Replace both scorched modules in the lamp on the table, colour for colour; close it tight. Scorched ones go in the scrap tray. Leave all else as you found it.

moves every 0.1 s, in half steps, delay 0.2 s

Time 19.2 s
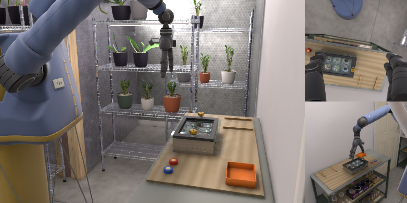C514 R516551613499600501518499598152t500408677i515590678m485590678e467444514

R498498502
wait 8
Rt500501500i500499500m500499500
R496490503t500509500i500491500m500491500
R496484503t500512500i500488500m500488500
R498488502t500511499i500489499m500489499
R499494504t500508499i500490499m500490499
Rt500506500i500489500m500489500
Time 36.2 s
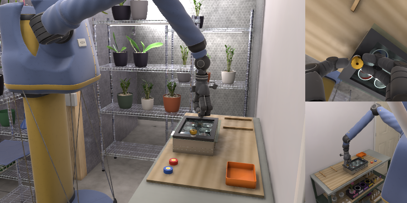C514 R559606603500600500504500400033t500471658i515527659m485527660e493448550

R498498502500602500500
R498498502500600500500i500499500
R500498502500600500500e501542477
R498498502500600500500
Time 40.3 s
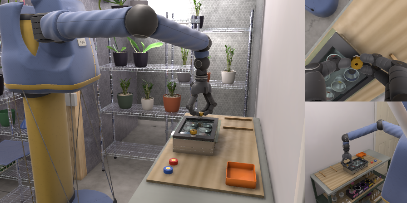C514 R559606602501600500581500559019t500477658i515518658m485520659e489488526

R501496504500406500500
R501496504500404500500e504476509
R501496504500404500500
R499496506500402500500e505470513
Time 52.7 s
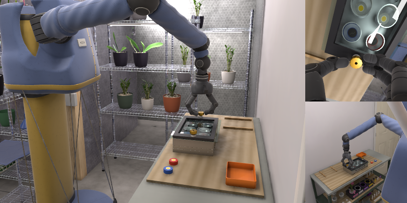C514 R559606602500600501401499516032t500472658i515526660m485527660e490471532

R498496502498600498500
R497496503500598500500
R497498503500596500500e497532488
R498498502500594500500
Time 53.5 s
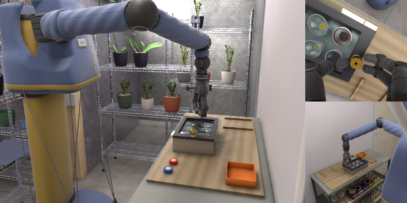C514 R559606602500600500517500599032t500472658i515526660m485527660e489484527

R497498503500594500500e499530496
R498498502500594500500
R498498502500596500500
R497498503500594500500
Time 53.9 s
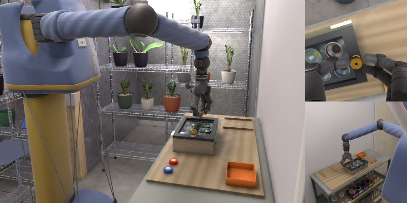C514 R559606603500600500572500569032t500472658i515526660m485527660e489490526

R498496502500594498500
R498498502500574498500
R498498502500536500500
Re506490507
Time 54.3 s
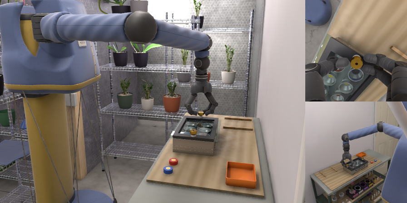C514 R559606603501600500600499508032t500472658i515526660m485527660e488496525

hold
hold
Rt500509500i500492500m500492500
R498496502t500512500i500488500m500488500
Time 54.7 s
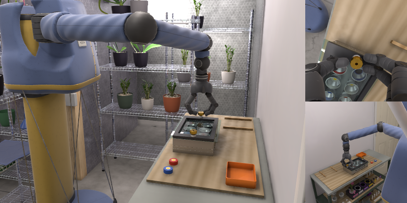C514 R559606603500600500600500507032t500472658i515526660m485527660e488496525

Rt500501500i500499500m500499500
Rt500501498i500501498m500500498
Rt500504496i500499497m500498497
Rt500503498i500499499m500498499
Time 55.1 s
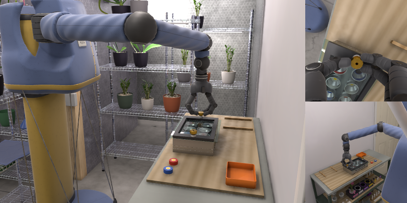C514 R559606603500600500600500507022t500476658i515521660m485522660e488496525

R498496502500480500500m500499500e506470509
R498496502498444500500m500499499e507446513
R501496504500420500500t500503499i500499500m500498499
R498498502500408500500t500503498m500499499e501474506
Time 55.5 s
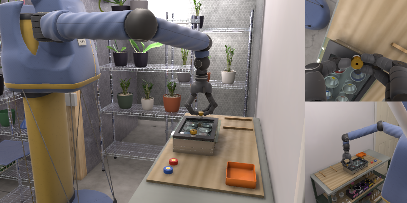C514 R559606603500600500594500534021t500477657i515520659m485521659e489489526

R502494500500404500500t500504498i500498499m500498499
R500496502500402500500t500505498m500497499
R500496502500404502500t500506497i500497498m500496498e504476509
R500496502498404502500i500498499m500496499
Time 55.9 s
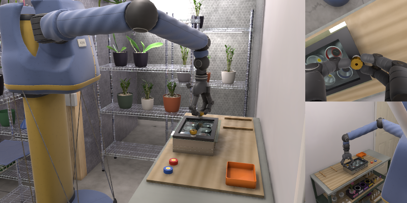C514 R559606602501600500556499583020t500477657i515519658m485521659e489483527

R501496504500402500500t500509497i500496499m500494499
R501496506500404500500e505474513
R501496504500404500500i500496499
R501496506500406500500m500494498
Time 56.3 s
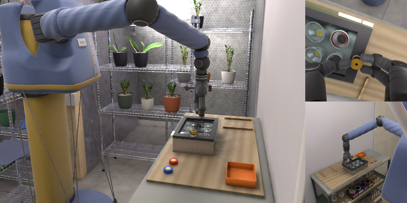C514 R559606602500600500486500599019t500478658i515518658m485520659e490477529

R499498506500410500500
R499498506498414500500
R500498508498408500500
R498498509500402500500
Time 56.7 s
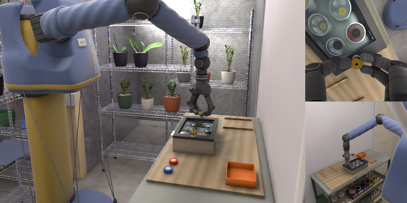C514 R559606602500600500427500568018t500478658i515518659m485520659e490471532

R498498509500398500500
R497498507498398500500e508470527
R495498507498398500500
R495498507500398500500e509470529
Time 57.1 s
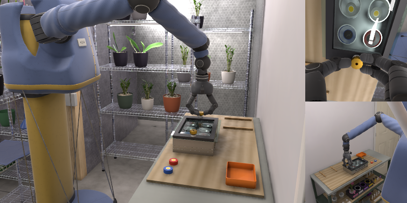C514 R560606602500600500401500490018t500478658i515518658m485520659e491465536

R495498507500400502500
R495498505500400500500
R495498505500398500500e507468531
R495498505498398500500
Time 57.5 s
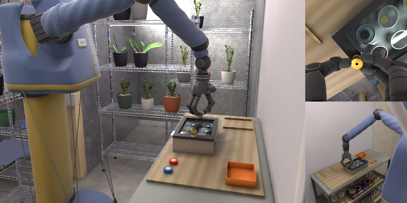C514 R560606602500600500428500431018t500479658i515518659m485520659e492457541

R495498505498398500500
R495498503500400500500e503468532
R495498503500398500500
R496498501500396500500
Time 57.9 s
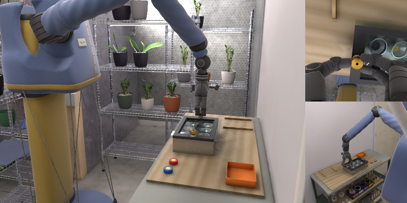C514 R560606603500600500497500400018t500479658i515518659m485521660e493448549

R496498501500408500500
R498498500500448500500
hold
hold
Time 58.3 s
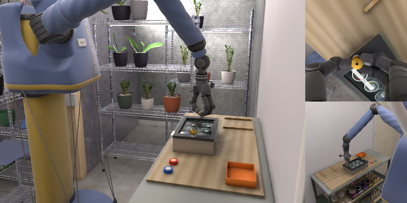C514 R559606603500600500556500417018t500479658i515518659m485521660e493442555

R498498500500504500500t500506497
Rt500503499i500498499m500497499e501516487
R498498500500506500500t500499500i500501500m500501500
R498498502500510500500t500499500i500502500m500502500
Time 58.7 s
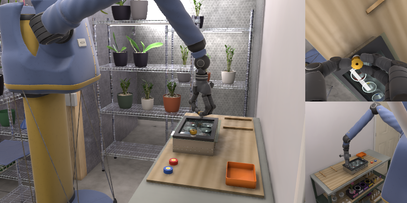C514 R559606603500600500555500417019t500478658i515518659m485521660e493443555

R498498502500526500500t500498500i500503500m500503500
R498498502500546500500t500497500i500504500m500504500
R498498502500572500500t500495500i500506500m500504500
R498496502500592500500i500505501
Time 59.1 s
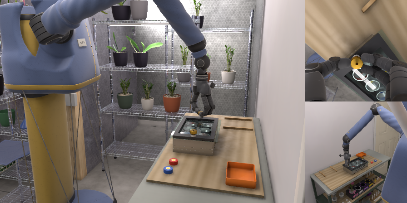C514 R559606603500600500538500407024t500476658i515521659m485524660e493446552

R498498502500600498500
R498498502500600498500i500502501e499540469
R498498502500600500500
R500496502500598500500
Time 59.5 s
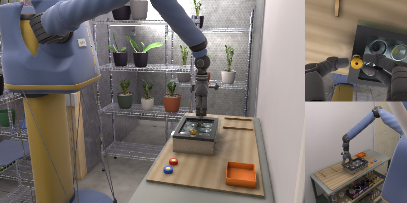C514 R559606603500600500466500406032t500472658i515526660m485527660e492454544

R498498502500598500500
R497498503500600500500e499540478
R497498503500600498500
R498496502500598498500
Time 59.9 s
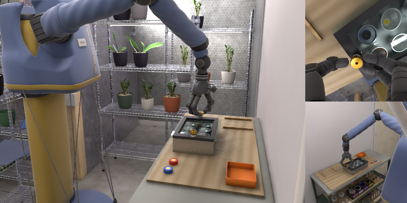C514 R559606603500600501407500464033t500471658i515527660m485527660e492462538

R498498502500596500500
R498498502500598500500e502536489
R498498500500600500500
R498496502500598500500
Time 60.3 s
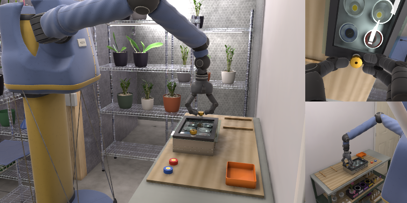C514 R559606603500600501404500529033t500471658i515527660m485527660e491470533

R497498503500598500500
R498498502500598500500e500534492
R498498500500594500500
R498496502500594500500
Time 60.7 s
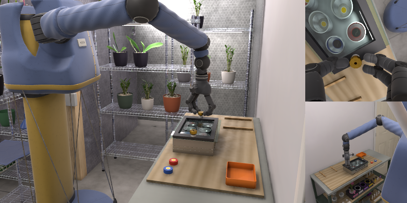C514 R559606602500600501450499587033t500471658i515527660m485527660e490477529

R497498503498594500500e501530496
R498498502498594500500
R499498504500594498500
R497498503500596498500e499532494
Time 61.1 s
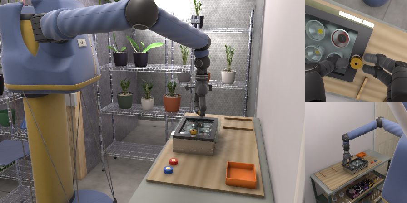C514 R559606602500600500520500598033t500471658i515527660m485527660e489483528

R497498503500594500500
R498498502500594500500
R498498502500594498500e497526497
R498498502500594498500
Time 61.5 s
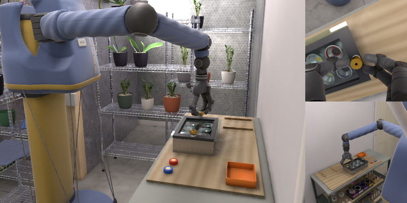C514 R559606603500600500580500560033t500471658i515527660m485527660e489490526

R498496502500584500500
R499494504500548500500
hold
hold
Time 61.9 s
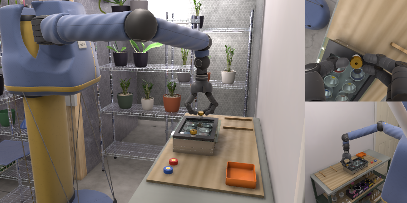C514 R559606603500600500600500507033t500471658i515527660m485527660e488494525

hold
Rt500507500i500494500m500494500
Rt500513500i500488500m500488500
Rt500501500i500499500m500499500
Rt500500499i500501499m500501499
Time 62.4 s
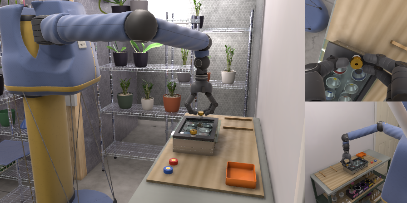C514 R559606603500600500600500507026t500475658i515524660m485524660e488494525

R500498502t500503497i500500498m500499498
Rt500508496i500495497m500495497
Rt500507496i500496498m500496498
Rt500509496i500495498m500494498
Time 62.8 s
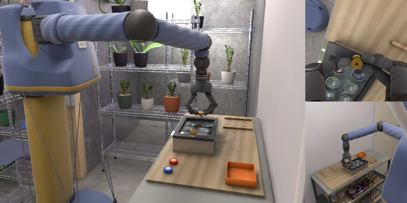C514 R559606603500600500600500507021t500477658i515520658m485521659e488494525

R500496502500490500500i500495499e503486505
R500496502500456500500t500508497e504458509
R500496502500424500500
R500496502500410500500e502468508
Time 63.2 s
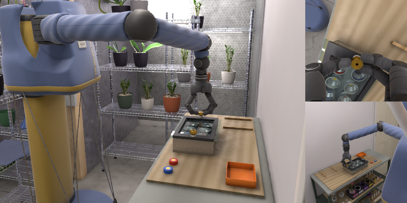C514 R559606603500600500598500522018t500478658i515518658m485519658e489489526

R500496502500404502500
R500496502500404502500
R501496504500404500500e505476511
R501496504500402500500t500510496i500496499m500494498
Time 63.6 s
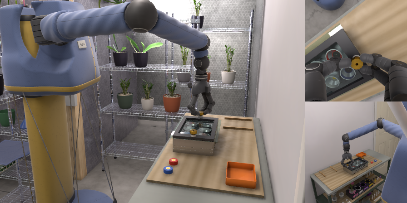C514 R559606602500600500561500579018t500478658i515518658m485519659e489483527

R501496504498402500500
R501496506498404500500e506470517
R499496506500410500500
R499498506500412500500e504490509
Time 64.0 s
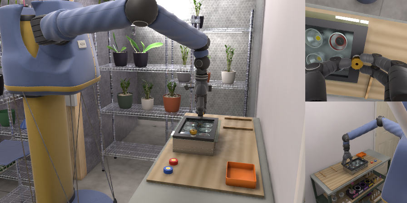C514 R559606602500600500502500600017t500478658i515518659m485519659e490476530

R499498506498410500500
R497496507498406500500
R498496509500402502500
R497498507500400502500e507472521
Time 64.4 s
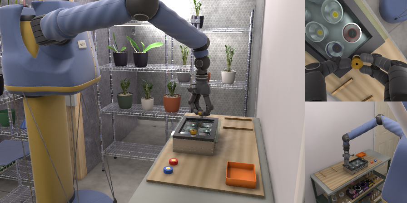C514 R560606602500600500438500579017t500478658i515518659m485518659e490472532

R497498507500400500500
R495498507500398500500
R495496507500398500500e506468527
R495498505498398500500
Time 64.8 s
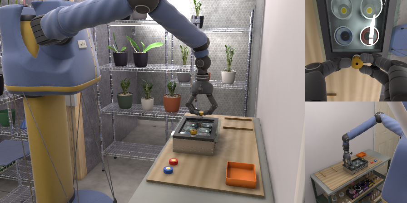C514 R560606602500600501401499515017t500479658i515518659m485518659e491465536

R495498505498396498500
R495498505500398500500e506470527
R495498503500398500500
R495498503500398500500e506466534
